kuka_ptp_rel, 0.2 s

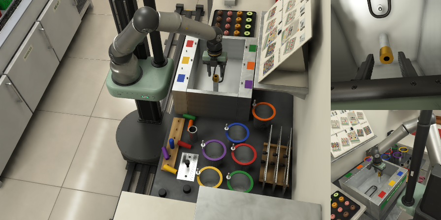R joints -53 34 55 116 -48 54 -42, 17 456 168, 16 6 -99, 2 100 6, 48. Torso joints 464. Base. Camera 1207 606 1501, -56 -21 -80, -21 97 -11

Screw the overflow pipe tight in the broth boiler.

PTP_REL {A1 4.19, A2 3.28, A3 4.86, A4 -0.36, A5 -1.49, A6 1.64, A7 -21.12}
